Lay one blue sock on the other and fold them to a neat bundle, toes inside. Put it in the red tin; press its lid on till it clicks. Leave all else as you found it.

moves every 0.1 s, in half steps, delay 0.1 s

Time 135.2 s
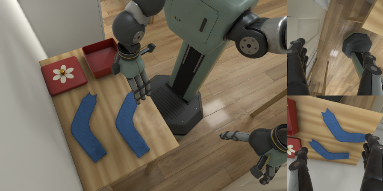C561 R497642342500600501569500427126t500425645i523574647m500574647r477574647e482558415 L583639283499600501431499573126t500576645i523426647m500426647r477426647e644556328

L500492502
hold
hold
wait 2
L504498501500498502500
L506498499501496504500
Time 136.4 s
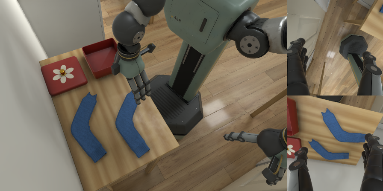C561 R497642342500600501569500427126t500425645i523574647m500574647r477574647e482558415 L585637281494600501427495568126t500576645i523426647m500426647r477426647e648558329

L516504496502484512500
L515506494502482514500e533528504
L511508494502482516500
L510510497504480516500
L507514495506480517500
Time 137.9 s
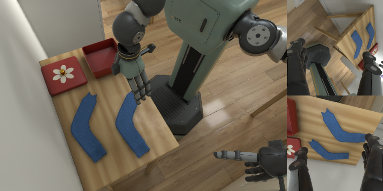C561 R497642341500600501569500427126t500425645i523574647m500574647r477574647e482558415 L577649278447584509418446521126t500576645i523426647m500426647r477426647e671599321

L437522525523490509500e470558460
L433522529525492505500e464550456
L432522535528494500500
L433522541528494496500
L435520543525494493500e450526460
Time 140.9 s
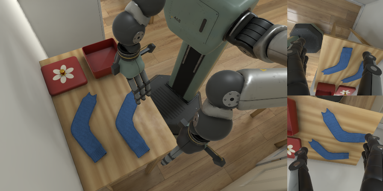C561 R497642342500600501569501427126t500425645i523574647m500574647r477574647e482558415 L541653291498600503423500437126t500576645i523426647m500426647r477426647e615571303

L504494497496496499500
hold
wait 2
Li500499500r500499500
Li500492496r500492496
Li500484492r500484492
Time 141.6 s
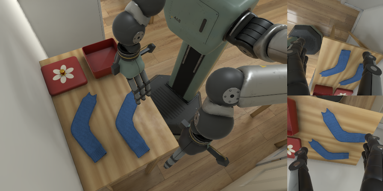C561 R497642341500600501569501427126t500425645i523574647m500574647r477574647e482558415 L542652289500600500425500434126t500576645i523425646m500426647r477425646e615569305

Li500481489r500481489
Li500485491r500485491
Li500487491r500487491
Li500490493r500490493
hold
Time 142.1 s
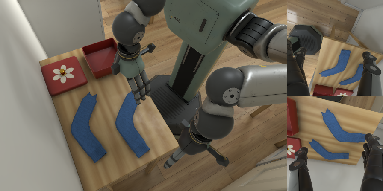C561 R497642341500600501569500427126t500425645i523574647m500574647r477574647e482558415 L542652289500600500425500434126t500576645i523402633m500426647r477402633e615569305

hold
Ri500502499r500502499 Li500498498r500498498
Ri500509496r500509496
Ri500514493r500514493
Ri500522487r500522487
hold
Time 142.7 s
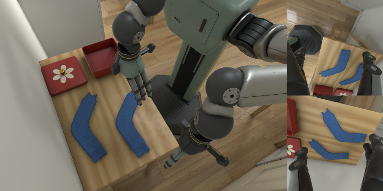C561 R497642341500600501569500427126t500425645i523584642m500574647r477584642e482558415 L542652289500600500425500434126t500576645i523399631m500426647r477399631e615569305

Ri500513491r500513491
Ri500508493r500508493
hold
hold
R489506506500496500500t500503500i500502499m500497500r500502499 L482502504t500497500i500498498m500503500r500498498
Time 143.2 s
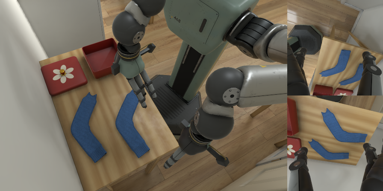C561 R497642341500600501569500427126t500424645i523601630m500574647r477601630e482558415 L542652289500600500425500434126t500576645i523399631m500426647r477399631e615569305

R479516509500490500500t500507500m500494500 L462508505t500494500m500507500
R471520512500488500500t500509500m500491500 L452512506t500491500m500509500
R469520510498488500500t500510500m500490500 L450512507t500490500m500510500
R471520510498488500500t500510500m500490500 L452512504t500490500m500510500
R473520512500488500500t500508500m500489500 L452512504t500492500m500511500
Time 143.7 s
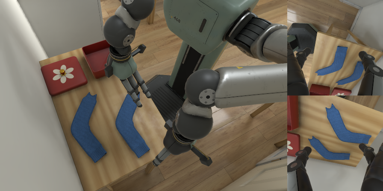C561 R490647343500600500575500434110t500435645i523603629m500562647r477603629e478560417 L532655290500600500425500434110t500565645i523400631m500438647r477400631e605569304

R471522510500488500500t500506499m500489499 L452510504t500493500m500511500
R471522510500486500500t500506499m500489499 L452510504500498500500t500494500m500511500
R471520512500488500500t500506500m500490500 L452512506t500494499m500511500
R471520512498488500500t500507500m500489500 L450512507t500493499m500511500
R471520510498488500500t500508500m500489500 L452512504t500492499m500511500
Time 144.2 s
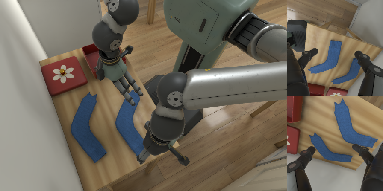C561 R483653345500600501582500443084t500444645i523603629m500546646r477603629e474562419 L518658291501600501425501434083t500555645i523400631m500454647r477400631e592571305

R471520510500488500500t500509500m500488500e492504503 L452512504t500491500m500512500
R471520510500488500500t500509499m500488500 L452512504t500491500m500512500
R473520510500488500500t500509500m500488500 L452510504t500491500m500512500
R471522512500488500500t500509500m500488500 L452512506t500491500m500512500
R471520510498486500500t500509500m500494500 L452512506t500491500m500506500
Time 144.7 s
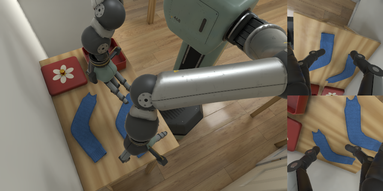C561 R475659347501600501589500454056t500456645i523603629m500529647r477603629e470564420 L505662291501600501425501434055t500544645i523400631m500471647r477400631e578573307

R473520510498488502500t500510500m500495500 L452512504t500490500m500506500
R473520510500488502500t500511500m500496500 L452512504t500489500
R473522510500488500500t500512500 L456514504t500488500
R473524510500490500500t500512500 L458516504t500488500
R475524509500490500500t500503499m500494499 L456518504t500494499i500498499m500510497r500498499
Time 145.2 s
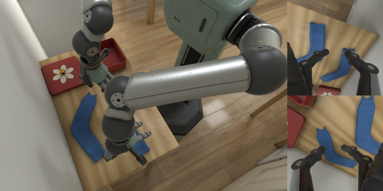C561 R467665349500600500593500464034t500470645i523603629m500521646r477603629e467567422 L492666292501600501425501434033t500530645i523400631m500478647r477400631e565577311

R477524509498490500500t500510497i500497502m500483494r500497502 L458520504t500499500i500498498m500501500r500498498
R477526507498492500500t500503500i500499500m500501500r500499500 L460520503t500498500i500498498m500499500r500498498
R477528509500492500500t500504500m500499500e479530497 L462522503t500497500
R479528507500494500500t500500501i500502498m500509503r500502498e479532495 L464526505
R479530507500494500500e483526496 L466530502
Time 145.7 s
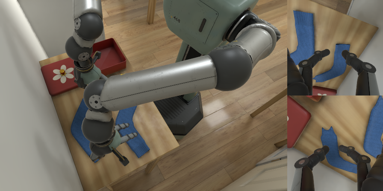C561 R460673351501600500596499472021t500477644i523601630m500516645r477601630e463571422 L480673293500600501425501434026t500524645i523398629m500480646r477398629e552584317

R481530507500494502500i500501500r500501500e483530496 L468530504m500499500
R483532506500496502500e479536497 L470530504
R485530506500496500500e483532496 L472530504
R487524506m500501500 L476526503
R493514505500498500500 L488514502498498500500
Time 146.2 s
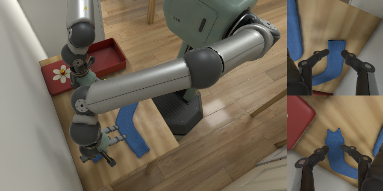C561 R455682353500600500597500477026t500477645i523603629m500520646r477603629e458579422 L471681293501600501425501434026t500523645i523398629m500479646r477398629e542593323

L498502502
hold
hold
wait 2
L504500499
L506500499
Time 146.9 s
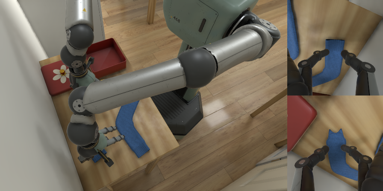C561 R454683353500600500597500477026t500477645i523602629m500521647r477602629e457580422 L470682293500600500426500433026t500523645i523398629m500479646r477398629e539596325

R504496501
hold
hold
hold
R502516502 L502514502
